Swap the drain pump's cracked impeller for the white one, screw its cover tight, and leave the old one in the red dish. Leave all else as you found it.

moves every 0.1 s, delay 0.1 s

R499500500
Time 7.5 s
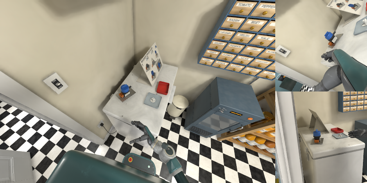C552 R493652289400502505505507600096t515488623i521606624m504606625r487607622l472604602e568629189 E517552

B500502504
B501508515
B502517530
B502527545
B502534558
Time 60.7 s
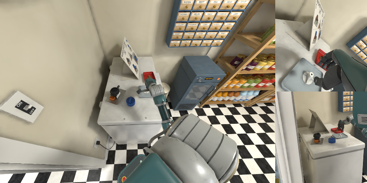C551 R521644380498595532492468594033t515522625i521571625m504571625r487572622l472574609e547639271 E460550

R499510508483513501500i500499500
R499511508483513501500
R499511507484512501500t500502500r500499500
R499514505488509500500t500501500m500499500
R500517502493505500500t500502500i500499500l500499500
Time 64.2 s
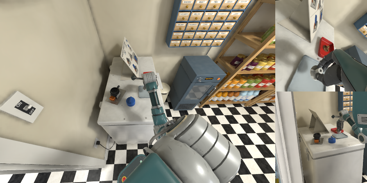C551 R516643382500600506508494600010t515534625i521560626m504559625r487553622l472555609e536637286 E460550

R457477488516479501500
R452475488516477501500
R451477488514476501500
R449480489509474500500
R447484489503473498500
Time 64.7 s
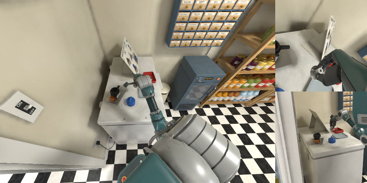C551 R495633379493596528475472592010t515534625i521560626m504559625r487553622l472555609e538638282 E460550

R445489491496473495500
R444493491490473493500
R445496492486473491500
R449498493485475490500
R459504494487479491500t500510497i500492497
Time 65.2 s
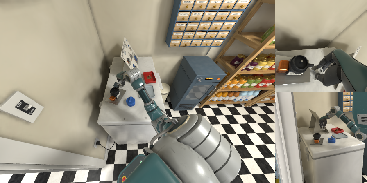C551 R467628374491598515433483572010t515534625i521560626m504559625r487553622l472555609e533631299 E460550

R469509495490485494500
R483513496494491497500
R493513497
R499509498
hold
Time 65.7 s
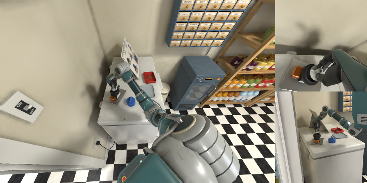C551 R454633372499600499417500556010t514534625i521560626m503559626r487553622l472555609e524625308 E460550

hold
hold
R500502500501500501500
R499505500501499501500
R499507500501499501500
R499507499
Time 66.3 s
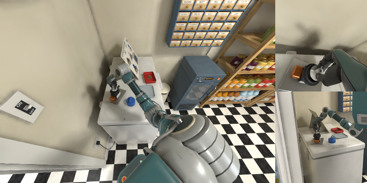C551 R454635372498600500417498555010t514534625i521560626m503559626r487553622l472555609e525625308 E460550

R500506499
R500504499
hold
hold
hold
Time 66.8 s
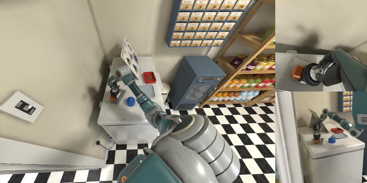C551 R454638373497600500417498555010t514534625i521560626m503559626r487553622l472555609e525626307 E460550

R500503498
R500507498
R500509498
R500508499t501507498i499494498
R500505499t500502500i500498500m500499500
Rt500499500i500501500m500501500r500501500l500501500
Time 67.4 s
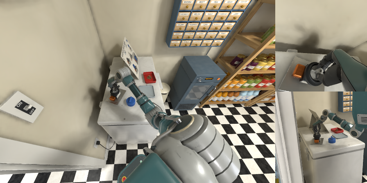C551 R454641372497600500417498555010t514534625i521560626m504559625r487553622l472555609e526627305 E460550

Rt500499500i500501500m500502500r500502500l500502500
Rt500498500i500502500m500503500r500503500l500503500
Rt500497500i500503500m500503500r500503500l500503500
Rt500494500i500506500m500506500r500507500l500507500
Rt500488500i500511499m500509500r500512500l500514500
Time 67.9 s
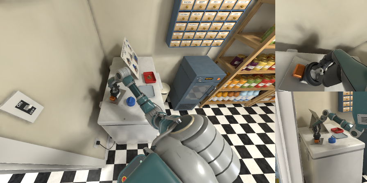C551 R454641373497600500417498555015t515532624i521562626m503562626r487556622l472558609e526627306 E460550

Rt500487500i500511499l500513500
Rt501488500i499509499r500509500
Rt501491500i500501500r500506500l500504500
Rt501495501i500500501m501501500
hold
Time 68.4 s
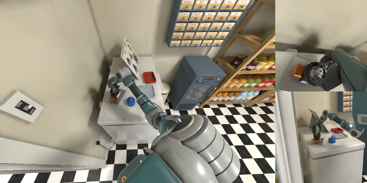C551 R454641373497600500417498555032t515523623i521572625m504569625r487570622l472572609e526627305 E460550

Rt501501501i500502501
Rt501507499i500499499m500498499
Rt501508499i500498499
Rt500505500i500499500m500499500
Rt499496501m500502501
R499496498
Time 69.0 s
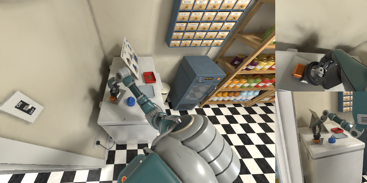C551 R454641373497600500417498555028t515527624i521571625m504569625r487571622l472573609e526627305 E460550

R500491498t499495500i500499500m500501500r500499500
R503484497502497500500t500494500i500503500m500504500r500503500l500503500
R507480494505493500500t500499500i500501500m500501500r501500500l500501500
R514483489509485501500t500495500i500505500m500505500r500506500l500505500
R520491483512478501500i500505500m500505500r500505500
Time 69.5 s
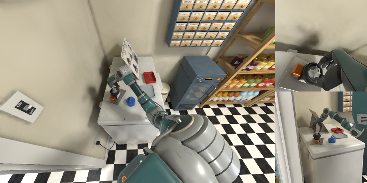C551 R457635371497600506411494546036t515521624i521572625m504572625r488573622l472575609e530626306 E460550

R526498479515472502500t500495500i500506500m500506500r500506500l500506500
R529501477517469502500i500505500m500505500r500504500l500505500e546503486
R532502476516467500500t500496500i500504500m500504500r500504500l500504500e546498488
R532502476515465498500i500503500m500504500r500504500l500506500e545492493
R533503476512464495500t500495500i500504500m500504500r500504500l500504500e542486499
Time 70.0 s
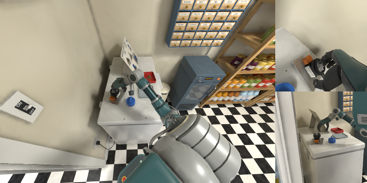C551 R469634362487595527401487497049t514515624i521580625m504580625r488580622l472582609e548628301 E460550

R533505476510464492500t501496500m500504500r500503500l500506500e537483504
R532505477507466489500t501495500i500504500m500504500r500504500l501502500e531481508
R529505479505469488500t500495500i500502500m500503500l501504499
R525504482504473489500t500495500i500505500m500504500r500505500
R520504485503478490500t500495500r500503500l500504499
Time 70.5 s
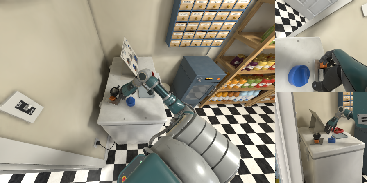C551 R484636351483593533419506442061t515508624i521584625m504586625r488585622l473589609e565619303 E460550

R515503489502485493500t500496500i500505500m500504500r500505500
R509501493501490495500t500491500i500509500m500509500r500509500l499506498
R505501495t500487500i500513500m500513500r500514500l500509496
R502500498500498499500t500488499i500512500m500513500r500512500
Rt500493499l500506497
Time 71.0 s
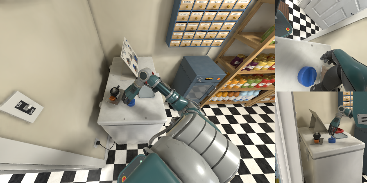C551 R490638347485593532434515427092t515493624i521601625m504600626r488601622l472600605e571614305 E460550

Ri500502500
Rr500501500
R499500499500499499500
R499502501498498498500
R498505505495496496500
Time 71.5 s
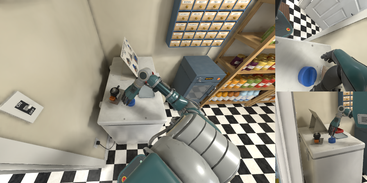C551 R490638347485594532435515426096t515491624i521602625m504603625r487604622l472602604e570614306 E460550

R497508508491493494500m500499500r500499500
R495512511487489492500e475491527
R494515514484487490500t500501501i500501500r500501500e470483534
R495518515485487490500t500504501r500499500l500499501e471481532
R496521512488490492500t500508502i500498501m500499500r500497500l500497501e474484525
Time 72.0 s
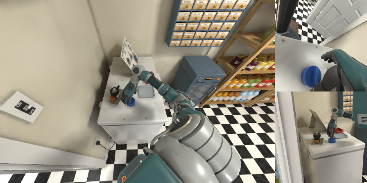C551 R488644352495599510449506414096t515491624i521603625m504603625r487604622l472602604e560610317 E460550

R498525505493494495500t500503500i500498500m500497500r500498500l500498501e482493513
R500526501497497498500t500502501i500497501m500499500r500495500l500497501
R500523499t501506501i500497501m500498500l500498501
R500517498t500501500i500500499m500495500r500496500l500501500
R499510499t500506499i500495499m500490500r500493500l500498501
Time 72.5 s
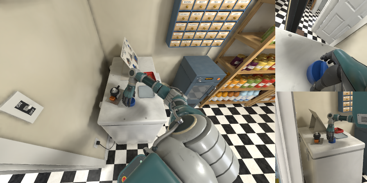C551 R488657355500600500457500410085t515498626i521598627m504600625r488598622l472598605e552608322 E460550

R500504499t500504499i500495499m500488500r500489500l500495502
Ri500496498m500488500r500489500l500493503
Rt500504499i500494499m500488500r500489500l500493503
Rt500496500i500490500m500501500r500488500l500490502
Rt500497500i500488500r500490500l500486501
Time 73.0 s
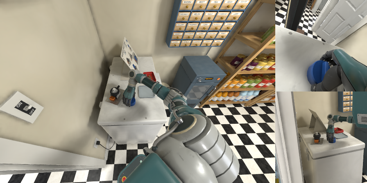C551 R488658355500600500457500410071t515502625i521589625m504586626r488583622l472591608e552608322 E460550

R500495498i500489500r500495500l500488500
R500488498t500506501i500501500m500497500r500504500l500500499
R500478499t500518501i500501500m500494500r500506500l500504500e504490507
R500467499t501528500i500496499m500492499r500504500e507483511
R500466499t501523499i499489499m500494499r500500499e508480512
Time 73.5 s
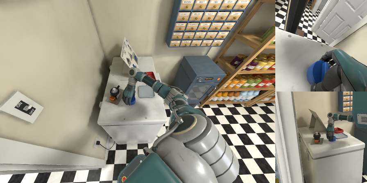C551 R488653355500600500457500410068t515503625i521586626m504587626r487582622l472583609e553607323 E460550

R500473498i499486499m500492499r500497499e507482510
R500485498i499485499m500490499r500496499l500499500e504487507
hold
Rt500521499m500492499
hold
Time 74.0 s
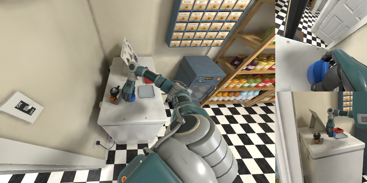C551 R488643355500600500457500410067t516503625i521585625m504586625r487580621l472582609e556599327 E460550

hold
R497497499
R494493501502500500500
R487486504504500501500
R480478507505500503500
R472473511506500504500
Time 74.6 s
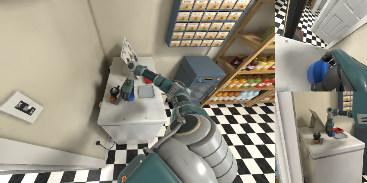C551 R484640356499600503457503410067t515503625i521585625m504586625r487580621l472582609e553599328 E460550

R466470515506500504500
R459475518
R455482521499500500500
R455491521495500498500e443478515
R459496520494501497500e444473512
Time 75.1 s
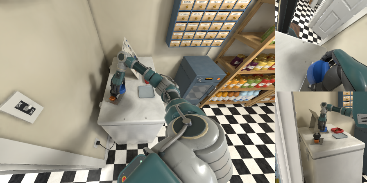C551 R465629366495600507457504410067t515503625i521585625m504586625r487580621l472582609e531593335 E460550

R471501514495501497500t499522499i500487499m501493499
R484505506
R495506501
hold
R500500499
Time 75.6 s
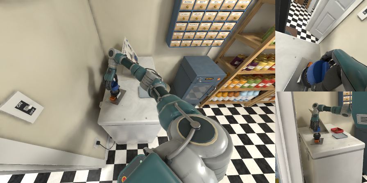C551 R455630371499600500456500410067t515503625i521585625m504586625r487580621l472582609e519587337 E460550

hold
hold
R499502498500501500500
R499506498500503500500
R499511498500505501500
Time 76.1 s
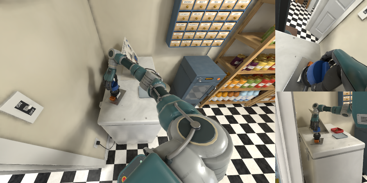C551 R454630371499600501456500410067t515503625i521585625m504586625r487580621l472582609e518587336 E460550

R499515498500507501500
R500516497500507501500
R500513498
R500509498
R499506498
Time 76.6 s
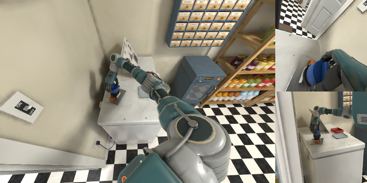C551 R454638371498600500447499415067t515503625i521585625m504586625r487580621l472582609e520591335 E460550

R499504498
Rt500522499i499488499r500499501
hold
hold
R499502499500503500500r501500500
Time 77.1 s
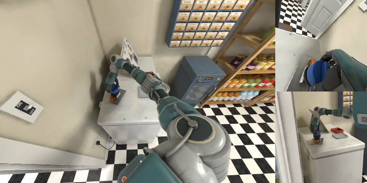C551 R454639371497600501448499415067t515503625i521584625m504585625r487580622l472582609e519592335 E460550

R499503498500515500500
R498503498501529500500
R497503498501544500500
R497503498500555500500
R497503498500560500500
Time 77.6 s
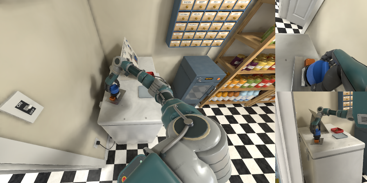C551 R453639372499600503410500456067t515502625i521584625m505585625r488580622l472582609e535599332 E460550

R496503498500559500500e531526480
R496503499500557500500e515531476
R496503500500557500500e504529477
R497503500501558500500e495523481
R497503501501560500500t503523500r500499500
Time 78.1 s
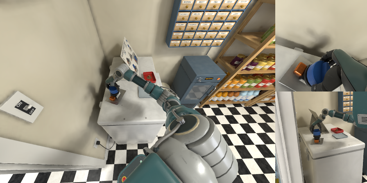C551 R452639372501600502415500553067t513502624i521583625m504585625r488580622l472582609e542612322 E460550

R498502501501561500500
R499502501501562500500
R499502501500562500500
R500502501500562499500
R500501501500562499500
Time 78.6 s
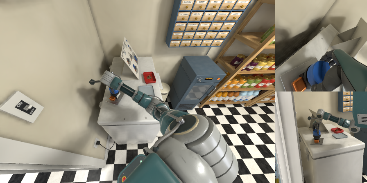C551 R452639374502600500494500600067t513502625i521584625m504585625r488580622l472582609e527619316 E460550

R501501500501562499500t505523500r500499500e442489495
R500500500501553499500e445488491
R500500500501541499500e444494477
R500500499500532500500e444494470
R500500499500530500500e448487474
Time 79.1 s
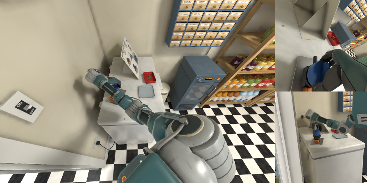C551 R453640374501600498577501563067t513503625i521584625m504586625r487581622l472582609e493616307 E460550

R501500499501531499500t503511501i500494500m500496500e452478482
R501500499501534499500t499500500i500499500m500499500r500499500e456469490
R500500499501528499500t499499500i500501500m500501500r500501500l500501500e467470497
R499500498500515499500t500498500i500501500m500502500r500502500l500502500
Rt501498500i500502500m500502500r500502500l500503500
